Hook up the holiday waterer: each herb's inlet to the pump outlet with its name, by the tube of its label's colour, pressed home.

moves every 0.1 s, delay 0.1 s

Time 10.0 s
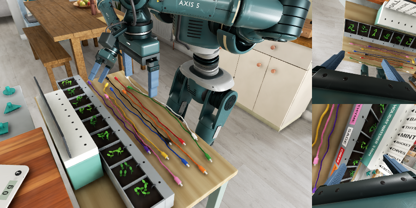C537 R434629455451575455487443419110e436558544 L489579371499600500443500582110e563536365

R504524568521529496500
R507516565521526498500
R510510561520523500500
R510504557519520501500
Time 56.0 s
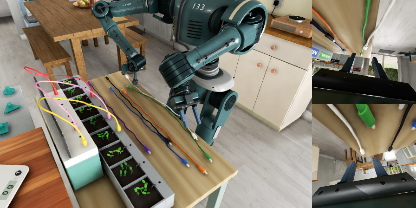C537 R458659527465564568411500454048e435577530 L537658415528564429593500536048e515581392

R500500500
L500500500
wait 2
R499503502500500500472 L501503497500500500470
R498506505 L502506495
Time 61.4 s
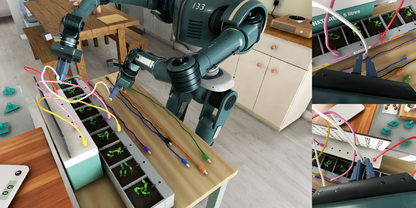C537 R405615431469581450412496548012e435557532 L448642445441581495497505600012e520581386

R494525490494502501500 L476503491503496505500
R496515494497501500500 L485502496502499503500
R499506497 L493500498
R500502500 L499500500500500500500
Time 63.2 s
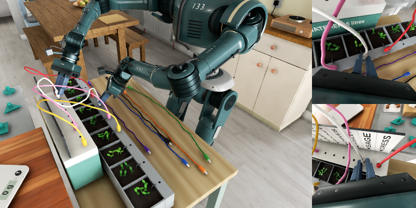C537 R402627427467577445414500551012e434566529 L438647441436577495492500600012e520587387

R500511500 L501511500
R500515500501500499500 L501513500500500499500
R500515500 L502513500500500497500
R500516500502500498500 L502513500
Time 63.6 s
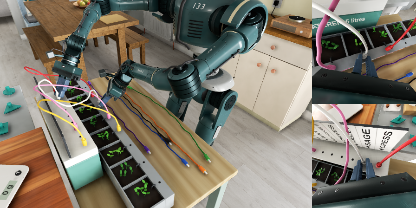C537 R402629427467576444414499551012e434568529 L438649441435576495492500600012e520588387

R500515500 L502513500
hold
hold
hold
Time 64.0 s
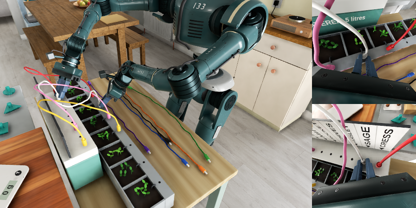C537 R402630427467576444414500551012e434569528 L438650441435576495492500600012e520588388

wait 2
R501509501502500499500 L501507500500500498500
R500506500501500499510 L501505500500500499510
R500504500501500500500e500497499 L500503500
R500501500 L499499500500500500500
R500499499500500500500
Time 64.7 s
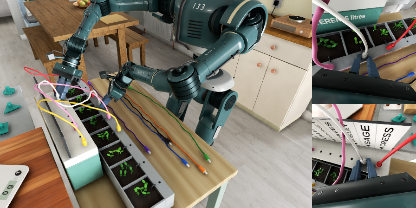C537 R402631427467576444414499551022e434569529 L439651441435576495492500600022e521589388

R500497500 L501498500
R501490502 L505495501
R503481505 L512492504
R505470509501499500500 L524492508e504496494
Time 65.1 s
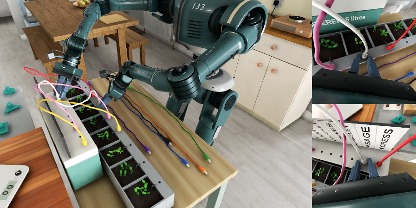C537 R402629427467576444414500551022e434567529 L439650441435576495492501600022e521588387

R508463514503498500500 L536495512498502498500
R510456517506496501500 L544497516496504495500
R512454519510493502500e504471513 L548498519494506492500e498495500
R512453522513491503500e505469511 L546499520493508489500e492492505
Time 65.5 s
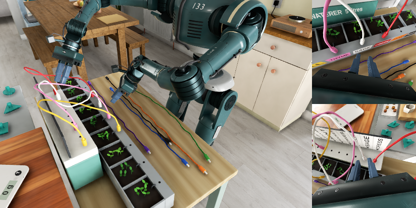C537 R406614433468578447412497548022e435560536 L453647446437578494495504600022e523587385

R511455526515490503500e506472511 L541499519492509488500e489492509
R511461530515490503500e507477512 L537500515491509487500e488491511
R511468534516490503500e507481515 L534500510491510487500
R510481536516489503500e506487515 L532500502491510487500
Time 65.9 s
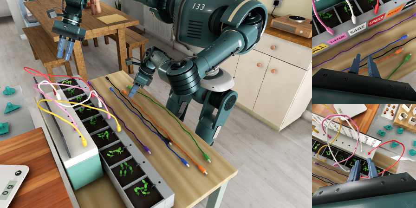C537 R411594444470586459407484533022e437548541 L472646454450586492509515598022e519584387

R509493537516489503500e505493516 L530501494491509487500
R508502539516489503500e505496517 L528501487491509487500
R509507540516489503500e506497519 L526501481491510487500
R510510541516490503500 L524501477491510487500
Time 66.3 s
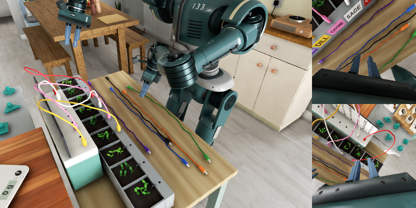C537 R415590460471592475404474513022e439544549 L485647453466593486527524593022e517579388

R510512541516490503500 L523502476491509487500
R509516541515489503500 L523502475491509487500
R509521541515489503500 L522502475491509487500
R508524539516490503500 L520503475491509487500
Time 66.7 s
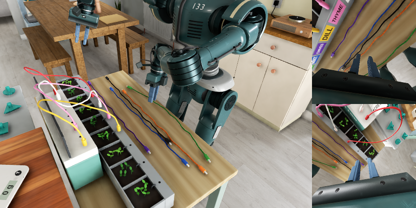C537 R419595478469595492406468490022e442545558 L496647442482596477546529584022e520574384

R506526537516490503500 L519504474491510487500
R504528534515490503500 L518504474491510488500
R502529533515489503500 L517504475491509488500
R499528531515489504500e503508507 L516505476491509487500
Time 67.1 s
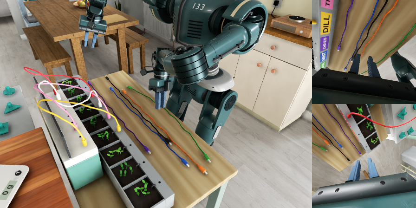C537 R421607495464593509411468468022e444550565 L504649431496594466563529572022e522571381

R498527529516490504526e501506505 L516505476491510487526
R498526528516490503500e501507506 L518506476491510487500
R498526529515490503500e502510506 L519506477491509488500
R498525530515489503500e503513508 L519507479491509488500
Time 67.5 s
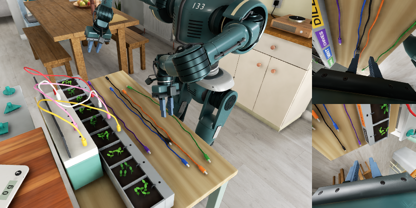C537 R421619508456587523419473447035e445553568 L512651421508588454578524559034e523570380

R498525530515489503500e504516510 L517507481491510487500
R497528525515489503500e501519505 L509507481491510487500
R495530518515490504500e495519494 L497507481491509488500
R491536507515490504500e487520482 L480507479491509488500
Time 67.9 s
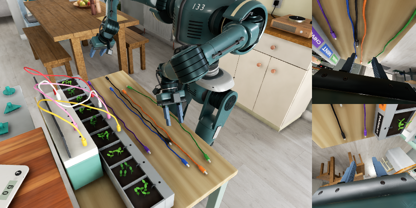C537 R419630520447578534431484430048e446560571 L518654412517579441589514544048e521571382

R489542495514490503500 L464508479491509488500
R487544486512492502500 L453506480493508490500
R486541480509494502500 L451505483495506493500
R489534480505496501500 L457504486497504496500
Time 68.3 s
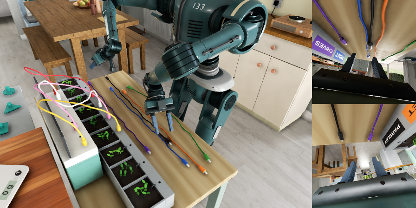C537 R415648520438567542442497419048e439569558 L505657403521567429595503531048e516572388

R492525484 L466503490e491501513
R496513491 L481501496
R499504497 L494500499
hold
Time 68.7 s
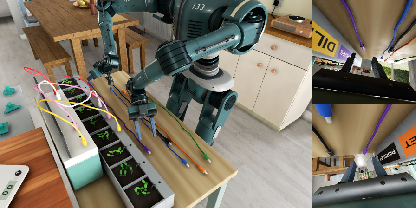C537 R411659513436564543444500417048e436576547 L491658398522564427596500528048e512572393

hold
hold
R496502501500500500477e501503502 L499503497499499500477
R492506503500501500500e502508502 L499506494
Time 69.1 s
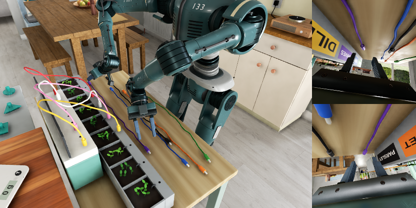C537 R411659513436564542444500417048e436576547 L491658398521565427596500528048e512572393

R488511504500502500500e503512504 L499511490
R486514505 L499515486
R488515504 L500517489e506515495
R493515502 L500515494e507520495
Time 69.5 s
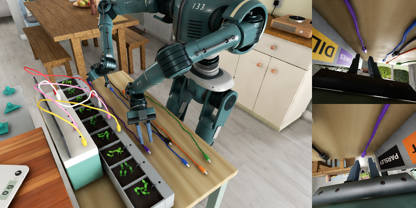C537 R406663514437564544443500418025e437580548 L490662394522564426596500529025e513575393

R497513501 L500513498
R499510500500500500475 L500510499501500500475
R500506500 L500506500
L500503500
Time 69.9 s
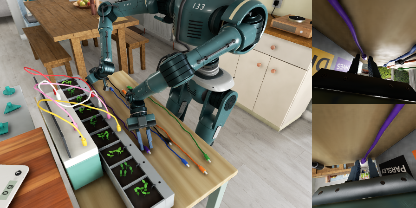C537 R404668515437564544443500418020e438582546 L490668393522564427596500529020e515581392

R500503499
hold
hold
R500499499 L501499500
R500494499 L502494501
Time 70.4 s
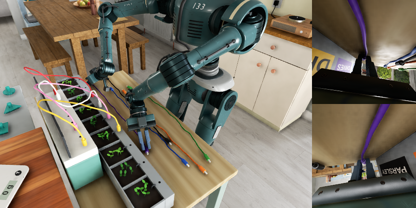C537 R404668515437564545442500418012e438583546 L490668392522564427596500529013e515581392

R502483501499501500500 L506487503500499501500
R506473503498502500500 L513483507501497502500
R512464506494504500500 L525484513502495505500
R518457507491506500500 L536487519503493508500
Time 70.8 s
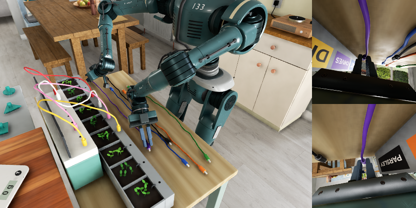C537 R406662515438565544442499419012e438579550 L493664394522566428595501531013e516578389

R520453504489508501500 L541489522505491510500
R519452500488510500500e509479525 L541489520506490511500e515494483
R517452492487511500500 L537491516506489512500
R515452485486511500500 L532493512506489512500
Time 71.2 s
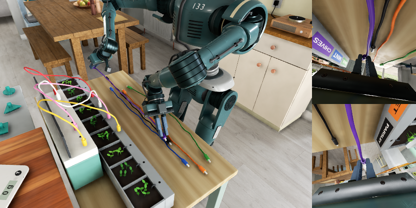C537 R414642517442572539433486427012e441570563 L509658403520573435590513542013e522575382

R511455477486511500500 L524495507506488513500
R508458471486511500500 L518496503506488513500
R505460467486510500500 L513497499506489513500
R503461465486510500500e493483482 L509498497507489513500
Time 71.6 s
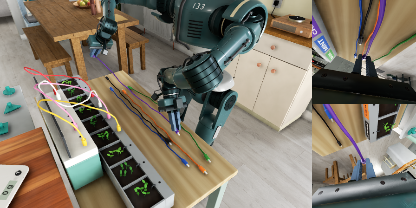C537 R419622508448580531423472443012e442564564 L520656406515582445577525558013e531574374

R501463464485511500500 L507497495507489513500e529495483
R500464462485511500500 L505496494506489513500e529493484
R500466460485510500500 L503496494506489513500
R501468458486510501500 L502497495506489513500
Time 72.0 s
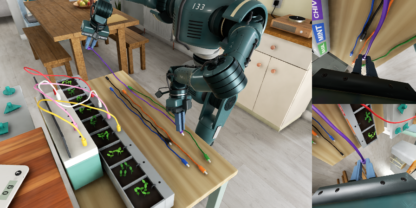C537 R420606492453586521415462464012e439556555 L523654404506589455561533572013e544572366

R502470456486511501500e495483471 L499495494506489514500
R502473455485510500500e497483471 L496494494506489514500
R503479454485510500500e498487469 L494493495506489513500
R503485452485510500500 L491493495507489513500
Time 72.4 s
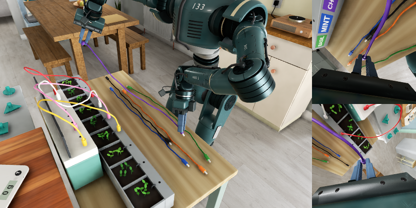C537 R421593473455589509411456487012e437550542 L523652402494593463540536584013e558571361

R503492450485510501500 L488493495507489514500
R504498450485510501500 L486492495506489514500
R505502450485510500500 L483491496506489513500
R505506451485510500500 L480490496506489513500
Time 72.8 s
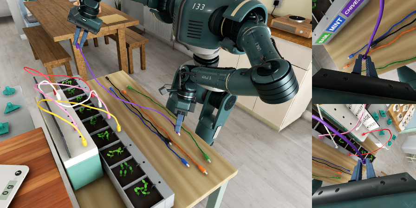C537 R423588451455589497411456511012e436548527 L518649399480593470518534592013e570570359

R505509452485510500500e503506469 L477491495506489513500
R505512454485510501500e504507471 L474491494506489514500
R502518457485510501500e503517474 L471491494506489514500
R498526461484510500500e502524478 L470491494506489513500
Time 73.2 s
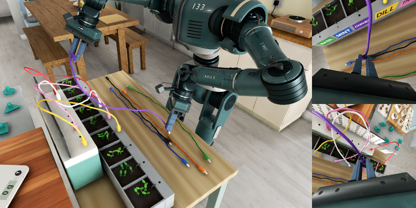C537 R426592431454587485414461534012e438551513 L508645397467590473496527596013e574570359

R492533469484510500500 L468493493507489513500
R487537477485510500500 L466495491506489514500e494504501
R484538484485510500500 L464498487506489514500e491505502
R483538487485510501500 L463500484506489513500
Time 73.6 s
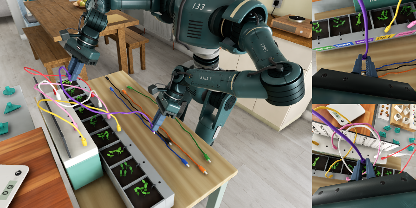C537 R423605416451583473421471555012e438562506 L495642394453585475475515596013e573571359

R483536490487509501500 L465502483505491511500
R485532491490507500500 L469504484504493509500
R489523494494504500500 L478503488502496506500
R494514496 L487502492501498503500
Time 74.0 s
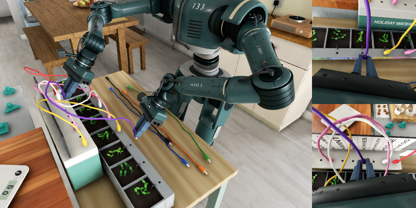C537 R416620411447577465430483569012e439573505 L480643387443578474460502592013e569575359

R497505499 L494500496
R499502500
L500500500
hold
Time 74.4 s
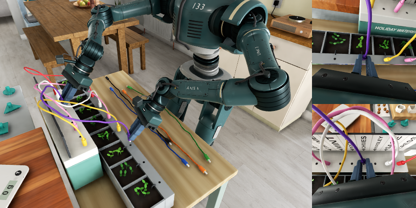C537 R414624410446576464431484570012e439576505 L476643384441577474459500591013e568576360

hold
hold
hold
hold
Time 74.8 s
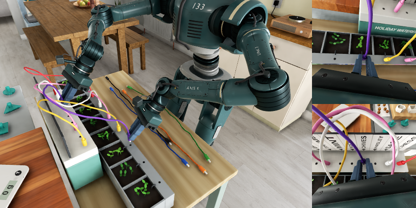C537 R414624410446576464431484570012e439576505 L476643384441577474459500591013e568576360

hold
hold
R500499500498500498500 L500501500
R500500500495500496500 L500503499
R500503500494500495500 L500506499
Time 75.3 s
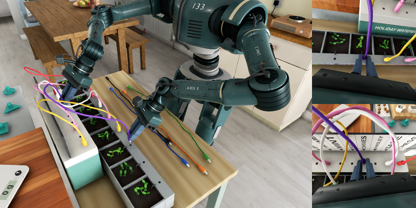C537 R414624410447576463431486570012e439576505 L476643384441577474459500591013e568576360

R500506500494500495500 L500508499
R500507499 L500508500
R500508500499500499500 L500507500e497499500
R501508500 L501507500e498500500
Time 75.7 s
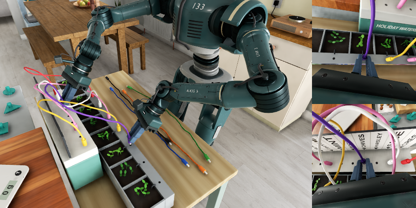C537 R414626410452576457430496571012e438578509 L476646384441577474459500591013e567578360

R500508500 L500508500
R500509500 L501511500500500499500
R500512500e501502498 L501512501
R500514500501500499500 L501512501501500498500
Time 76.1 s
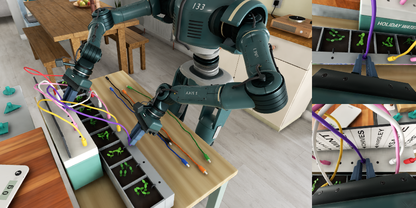C537 R414629410452576457430496571012e439580508 L476649384441576473459500591013e567578360

R500514500502500498500 L502510501
R500515500 L502510501
R500513500
R500513501502500498500
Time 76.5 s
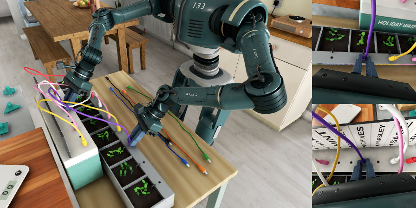C537 R414631410451576457430496571012e439580508 L476650384441576473459500591013e566579360

hold
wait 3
R500509500502500499500 L501507501501500498500
R500506500501500499510 L501505500501500499510
R500503500 L500503500500500499500
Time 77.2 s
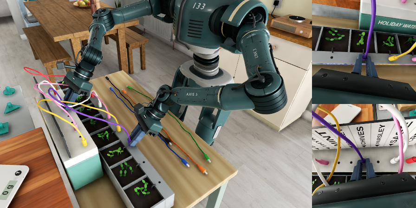C537 R414631410451576457430496572013e439581508 L476650384440575472458500591013e567579360

R499499500500500500500 L499499500500500500500
R501499499 L499497500
R501497500 L501498501
R502489502 L505495504
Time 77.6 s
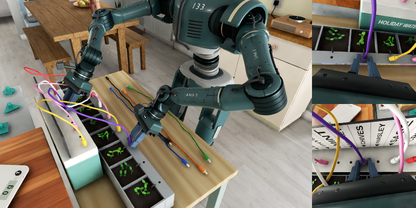C537 R414631410452576457430496571022e439581509 L476650384441576473458500591023e567580360

R504480504 L512492507
R508469508501499500500 L524492513499501499500
R513460511503498500500e495476508 L535495518499502497500e518498498
R515454514507496500500 L542497521498504493500e516494498
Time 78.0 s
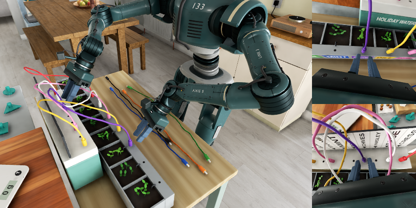C537 R417621413452576457429495571022e438577511 L484647388441576473459501591023e571579360

R517453516512493499500 L544498520497507489500e515492498
R519454520515492498500 L540500515496509487500e512492499
R521456523516491498500 L534503509496510485500e508492499
R522464529517490497500 L529504503496510484500e505489498
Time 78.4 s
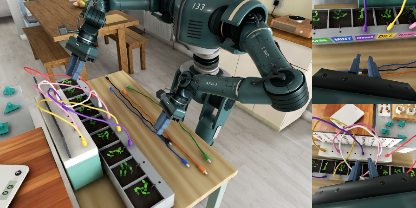C537 R425600420457584466423485561022e436563513 L501647396451584475471511595023e578576359

R522474533517490497500 L527504500496510483500
R521487535517490498500 L525504498496510484500
R521496537517490498500 L525504496496510484500
R522501539517490497500 L524504494495510484500
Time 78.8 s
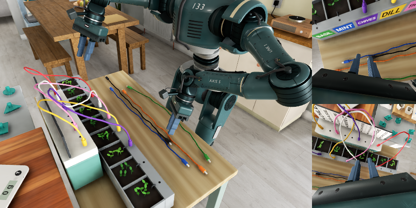C537 R434591435463591482414474544022e436554516 L513649396469592476489522597023e579572359

R523504540517490497500e499493514 L522504494495510484500
R523508541517490498500e501484515 L521505493496510484500
R523513542517490498500e503478517 L521505491496510484500
R523518542517490497500e504479515 L520505491496510484500
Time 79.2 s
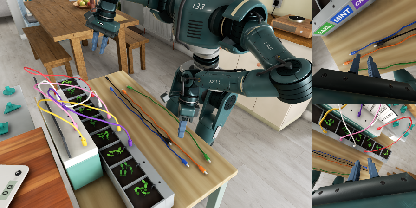C537 R444593452467595499408468523022e436550522 L523650393488596473510528595023e579569359

R521524542517490497500e503487511 L518505491495510484500
R519529541517490497500e501497507 L516504490495510484500
R518531539517490497500e501497503 L516505490496510484500e493506500
R516533538517490498500e500501499 L515505490496510484500e493508501
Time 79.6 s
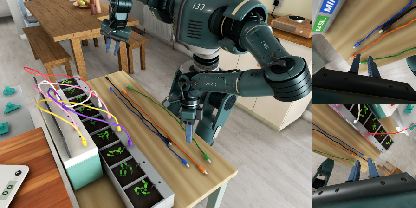C537 R453604470469593518405469500022e437544527 L531652389507594467532529590023e575568358

R515534536517490498526e497509496 L515505491496510484525
R513536535516491497500e496516493 L514504491495510484500
R511537534516491497500 L514504491495510485500
R511538533516490498500 L515504490496510485500
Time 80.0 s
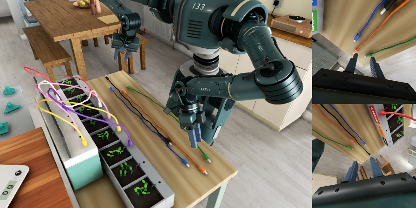C537 R459619486468588536406474479041e436547526 L537654385523588459552524582041e571570359

R511539532516489498500 L514504490496510484500
R507539528516490498500 L509504491495510484500
R500540523516490498500 L502504493495510484500
R489540513516490498500 L490504495496510484500
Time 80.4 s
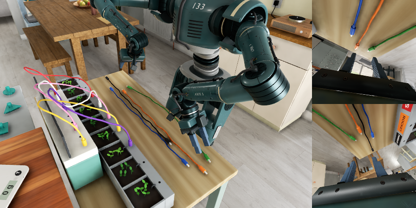C537 R462636499463578551410484459048e435558520 L542656381536578450568515572048e564571360

R478539503516491498500 L478504498496510485500
R467536493513492498500 L468503501496509487500
R462532486510493498500e505514482 L463503502497506490500
R466524485506496499500 L467502503499504494500
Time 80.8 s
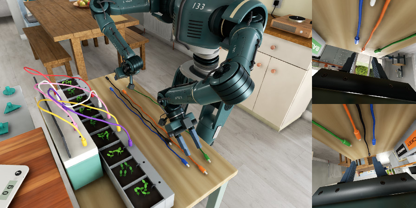C537 R451653499458566562416497446048e436569512 L531657381545566440579502561048e547575365

R474516487502498500500 L476502503
R485508492500499500500 L487501502
hold
hold
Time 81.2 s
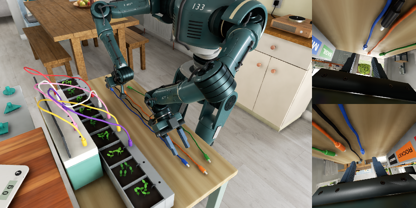C537 R441659495457564564418500443048e438573508 L523658382546565439580499560048e538577370

L500500499499500500500
hold
L500500500
hold
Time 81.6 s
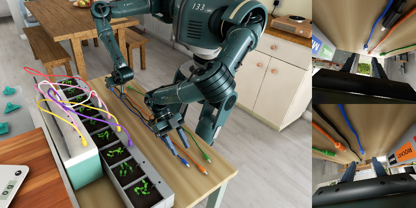C537 R442659495456564563418500443048e438573508 L523658382546564438580500560048e537578370

hold
R499502502500501500472 L502503498500500500473
R497506505 L504506495500501500500
R495511508500501500500 L506511492
R494514510 L507514490
